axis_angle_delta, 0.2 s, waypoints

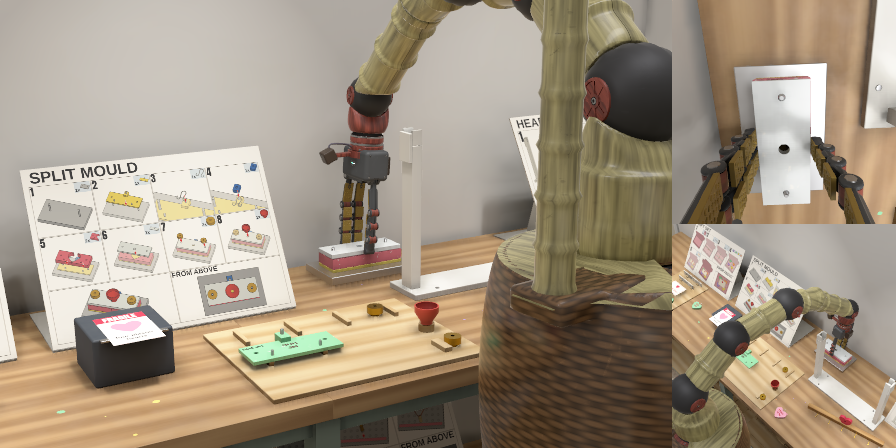R 774 -123 65, 0 9 -100, -99 11 1, 57. Camera -741 958 604, 80 -54 -26, -56 -83 -1

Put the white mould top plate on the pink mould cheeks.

position: 0.0 0.0 -0.1; rotation: 0.86 0.48 -0.19 0.1; gripper: 6.9
